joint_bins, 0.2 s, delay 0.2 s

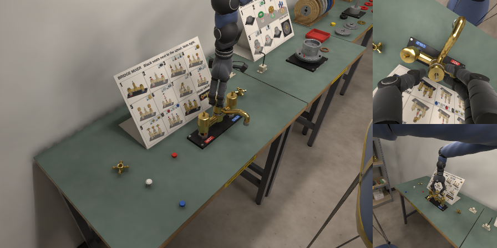R joints 93 55 -113 119 -71 -8 54, 617 -327 154, 0 1 -100, -14 99 1, 41, tips 0 -33 176, 15 31 179, -15 32 178. Torso joints 900. Camera 313 507 844, 34 -64 -69, -88 -47 0

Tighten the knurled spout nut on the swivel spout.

130 127 124 127 131 129 54 70 128 128 128 128 128 128 128 128 128 129
